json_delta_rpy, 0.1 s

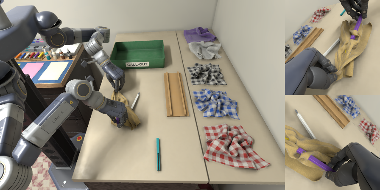R 437 -175 45, -8 -2 -100, 97 23 -8, 5, tips 16 36 125, 21 57 126, 3 56 126, -13 48 121, -27 50 109. L 401 34 34, 2 -12 -99, -86 50 -7, 0, tips 14 -44 123, 22 -52 126, 2 -49 127, -12 -47 121, -28 -49 109. Base. Camera 602 -637 641, -7 71 -70, 100 4 -7

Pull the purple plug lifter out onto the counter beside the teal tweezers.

{"right": {"position": {"x": 0.1, "y": -3.0, "z": 0.2}, "rotation": {"roll": 0.0, "pitch": 0.0, "yaw": -0.2}, "grip": 0.00}}
